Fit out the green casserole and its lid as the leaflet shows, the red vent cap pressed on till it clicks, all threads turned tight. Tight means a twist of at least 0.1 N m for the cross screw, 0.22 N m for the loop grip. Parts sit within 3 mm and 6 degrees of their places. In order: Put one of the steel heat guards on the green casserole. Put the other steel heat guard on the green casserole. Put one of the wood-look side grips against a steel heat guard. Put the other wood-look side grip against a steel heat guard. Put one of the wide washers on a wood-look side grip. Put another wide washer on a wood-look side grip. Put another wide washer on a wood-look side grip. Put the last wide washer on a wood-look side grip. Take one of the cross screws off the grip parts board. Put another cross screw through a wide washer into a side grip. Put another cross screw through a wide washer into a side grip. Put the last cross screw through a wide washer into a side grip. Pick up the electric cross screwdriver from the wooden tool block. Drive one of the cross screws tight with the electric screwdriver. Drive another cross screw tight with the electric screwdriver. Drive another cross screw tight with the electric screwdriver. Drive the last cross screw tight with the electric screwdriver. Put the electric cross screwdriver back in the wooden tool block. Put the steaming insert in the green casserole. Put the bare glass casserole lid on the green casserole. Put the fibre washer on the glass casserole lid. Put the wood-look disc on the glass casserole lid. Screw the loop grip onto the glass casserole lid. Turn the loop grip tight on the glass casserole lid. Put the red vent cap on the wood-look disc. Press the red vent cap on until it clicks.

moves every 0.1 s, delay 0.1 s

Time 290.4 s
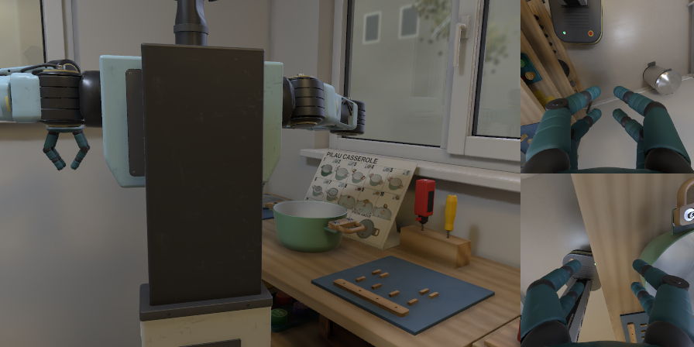C510 R496567568499600501597500526067t519458631i519542631m481543632r481457632e564510532 L379541515500600500403501474016t519516631i519484631m481484631r481516631e339500451

R587486494499553499500t500503500i500494500m500495500r500505500
R586487494499553499500t500501500i500498500m500499500r500501500
R586486494499553499500i500501500m500499500
R586486494499553500500t500499500
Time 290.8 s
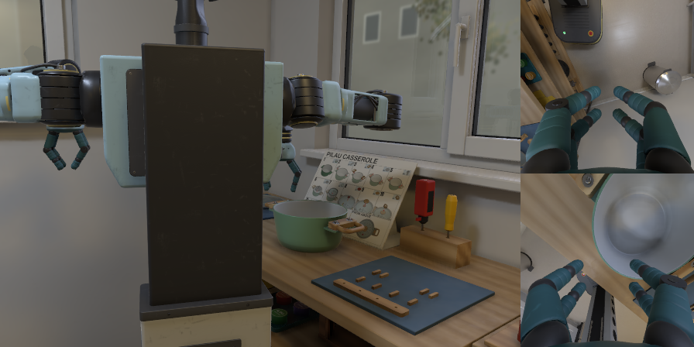C510 R523563566499600501595501468062t519460631i519539631m481540632r481460632e580505515 L379541515500600500403500474016t519516631i519484631m481484631r481516631e339500451

R587486495499553499500
R587486494499553499500
R586486494499553499500
R586486494500553499500e512491459
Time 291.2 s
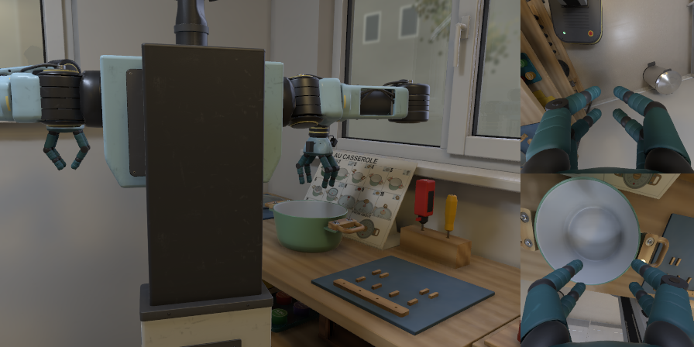C510 R551558564500600500562500421065t519460631i519540631m481540632r481459632e588500497 L379541515500600500403500474016t519516631i519484631m481484631r481516631e339500452

R586486494500553499500
R586486494500553499500
R586487494499553500500
R586487494500553499500
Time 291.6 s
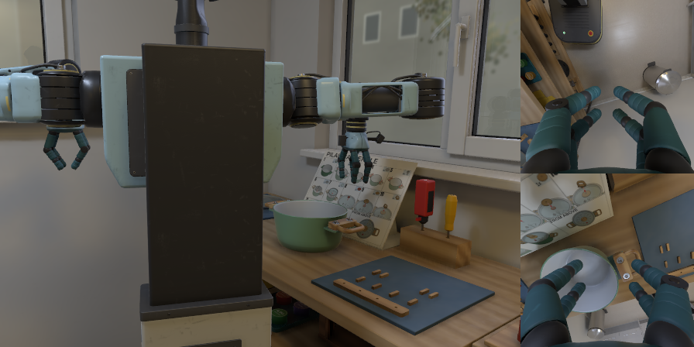C510 R578554563499600500508500400065t519460631i519540631m481540632r481459632e590498487 L379541515500600500403500474016t519516631i519484631m481484631r481516631e339500452

R586488494500553499500
R586490494500553499500
R586492494500553499500
R584495494500551499500
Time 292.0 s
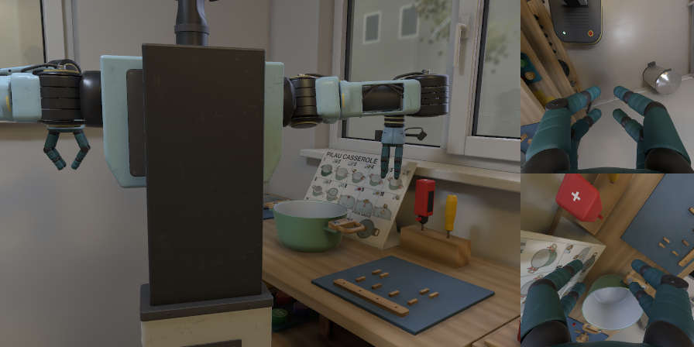C510 R605551561499600500451499413065t519460631i519540631m481540632r481459632e590497486 L379541515500600500403500474016t519516631i519484631m481484631r481516631e339500452

R572497494500544498500
R556498495500535498500
R535499496500522498500
hold
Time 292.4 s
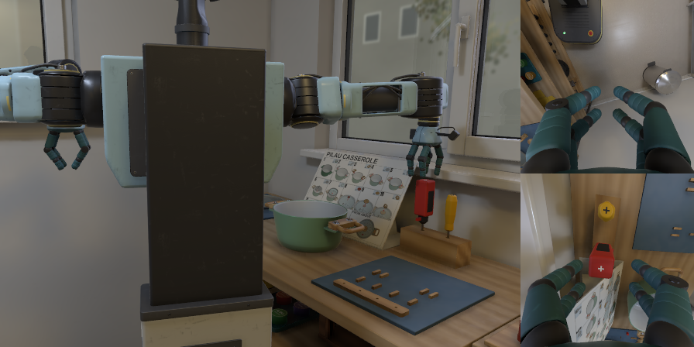C510 R625550559499600500419499441065t519460631i519540631m481540632r481459632e589498492 L379541516500600500403500474016t519516631i519484631m481484631r481516631e339500452

R506499499500504499500
R501499499
hold
hold
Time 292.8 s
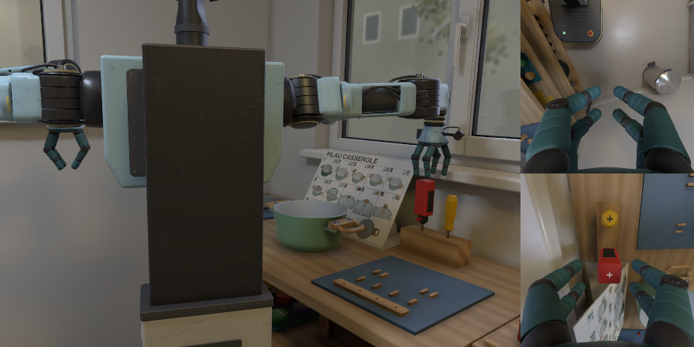C510 R627550559500600500417500444065t519460631i519540631m481540632r481459632e589498493 L379541516500600500403500474016t519516631i519484631m481484631r481516631e339500452

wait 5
R495507502500502500500
R491517504500503500500
R491531504
R494541502500502500500
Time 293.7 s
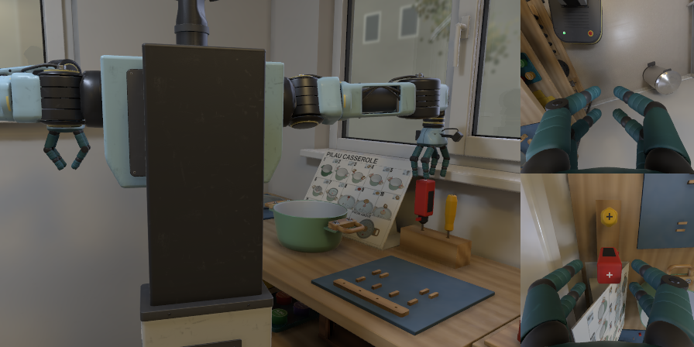C510 R626553560500600500416500445065t519460631i519540631m481540632r481459632e589498493 L379541515500600500403500474016t519516631i519484631m481484631r481516631e339500452

R497547500
R499548499
R500541498
R500532498
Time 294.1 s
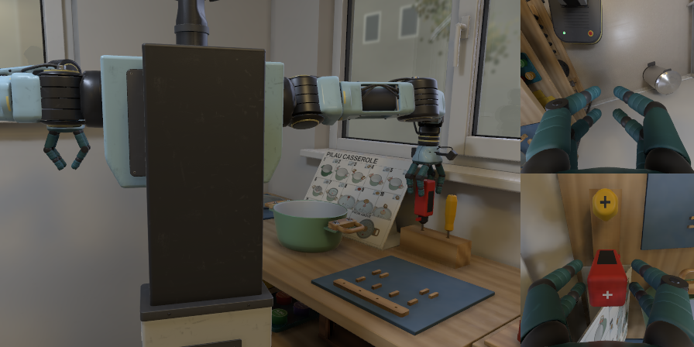C510 R625568561499600499416499446065t519459631i519540631m481540632r481459632e589500495 L379541516500600500403500474016t519516631i519484631m481484631r481516631e339500452

R499519499
hold
hold
Rt500506500i500494500m500495500r500505500
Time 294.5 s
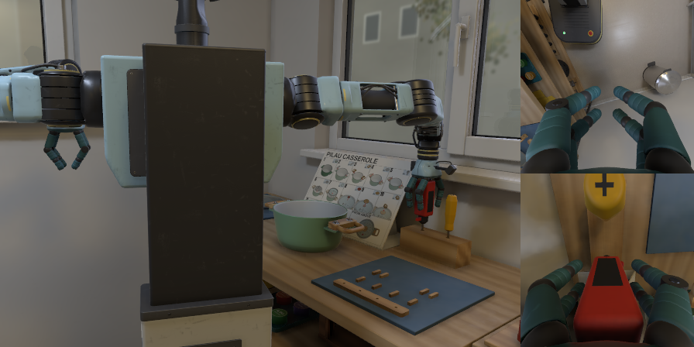C510 R625575561499600500416499446065t519459631i519540631m481540632r481459632e588501496 L379541516500600500403500474016t519516631i519484631m481484631r481516631e339500452

Rt500512500i500488500m500489500r500511500
Rr500511500
Rt500512500i500488500m500488500r500512500
Rt500511500i500488500m500487500r500512500
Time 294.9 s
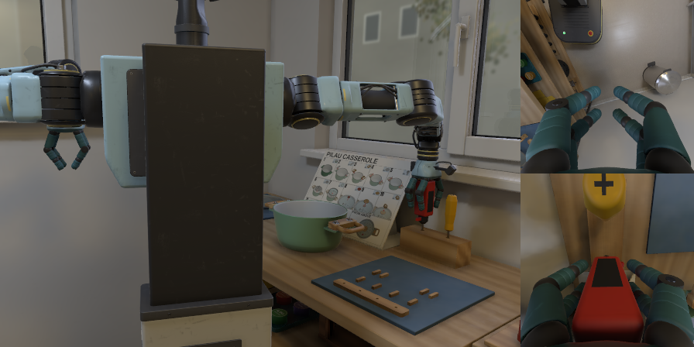C510 R625575561500600500416499446045t519470631i519531631m481532632r481468632e588501496 L379541516500600500403500474016t519516631i519484631m481484631r481516631e339500452

Rt500503499i500495499m500495499r500505499
Rt500512496i500483494m500483494r500517494
Rt500521492i500469487m500470487r500530487
Rt500526490i500463483m500464483r500537483
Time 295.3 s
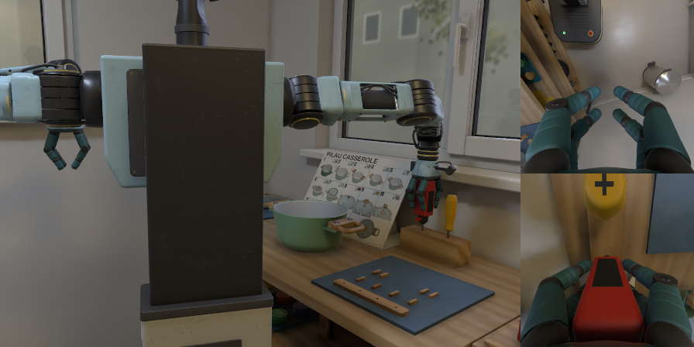C510 R625575561500600500416500446037t519474631i519527631m481526631r481473631e588501496 L379541516500600500403500474016t519516631i519484631m481484631r481516631e339500452

Rt500522491i500467485m500469486r500532486
Rt500517494i500474490m500476491r500524491
hold
R500498498
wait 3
